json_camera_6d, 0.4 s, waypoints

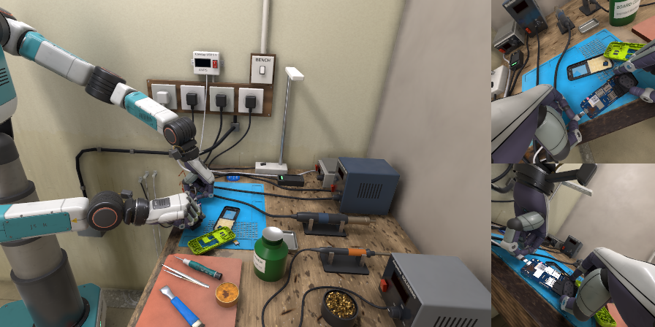R -135 151 712, 50 61 62, 81 -59 -8, 14, tips 16 21 122, 15 67 123, 7 33 70, -8 29 64, -17 31 57. L -157 115 827, -34 91 24, -93 -28 -25, 0, tips 17 -38 105, 20 -53 102, 7 -33 70, -8 -29 64, -17 -31 56. Camera 482, 4 -90 -43
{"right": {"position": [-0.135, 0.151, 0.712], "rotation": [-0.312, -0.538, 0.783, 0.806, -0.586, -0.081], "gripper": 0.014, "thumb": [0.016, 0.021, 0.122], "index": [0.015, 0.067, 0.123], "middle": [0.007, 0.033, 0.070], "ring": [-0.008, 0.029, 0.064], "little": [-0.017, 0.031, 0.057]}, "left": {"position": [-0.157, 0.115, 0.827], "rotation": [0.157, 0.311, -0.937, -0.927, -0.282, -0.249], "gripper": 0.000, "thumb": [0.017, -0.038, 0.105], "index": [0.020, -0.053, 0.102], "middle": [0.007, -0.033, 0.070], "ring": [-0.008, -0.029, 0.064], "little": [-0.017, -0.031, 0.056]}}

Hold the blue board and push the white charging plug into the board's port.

{"right": {"position": [-0.134, 0.154, 0.712], "rotation": [-0.312, -0.539, 0.783, 0.806, -0.586, -0.082], "gripper": 0.000, "thumb": [0.019, 0.059, 0.107], "index": [0.022, 0.028, 0.108], "middle": [0.007, 0.033, 0.070], "ring": [-0.008, 0.029, 0.063], "little": [-0.017, 0.031, 0.057]}, "left": {"position": [-0.156, 0.117, 0.825], "rotation": [0.157, 0.311, -0.937, -0.926, -0.283, -0.249], "gripper": 0.000, "thumb": [0.022, -0.061, 0.081], "index": [0.022, -0.043, 0.098], "middle": [0.007, -0.033, 0.070], "ring": [-0.009, -0.029, 0.063], "little": [-0.016, -0.031, 0.057]}}
